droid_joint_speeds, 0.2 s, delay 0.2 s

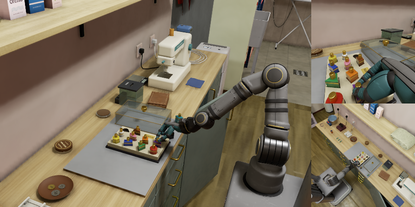R joints 84 28 74 138 16 -21 18, 501 -28 74, 49 53 -69, 73 -69 -2, 3, tips 13 28 104, 13 49 106, 6 38 54. Torso joints 521. Base. Camera 159 1012 845, 29 -83 -48, -93 -36 6

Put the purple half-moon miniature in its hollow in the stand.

[-0.02, 0.00, -0.01, -0.01, 0.01, 0.00, 0.00, 1.00, -0.003, -0.005, 0.003, -0.002, 0.006, 0.006, 0.000, 0.000, 0.000, 0.000, 0.000, 0.000, 0.00]
